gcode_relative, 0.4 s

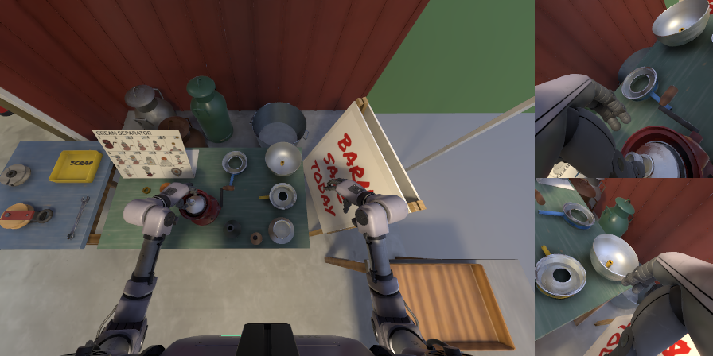R 400 -279 284, 0 0 -100, 87 50 0, 96, tips 15 -12 123, 26 105 124, 5 106 125, -16 106 122, -40 102 103. L 407 330 251, 0 1 -100, -94 35 0, 48, tips 15 -16 124, 23 -78 125, 5 -78 126, -11 -40 66, -27 -38 59. Base. Head 0 69. Camera 216 0 987, 36 0 -93, 0 -100 0

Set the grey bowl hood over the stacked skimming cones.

T2 G91 G1 X-30.6 Y-64.7 Z-41.5 A0.1 B-0.2 C-14.9 S49.5
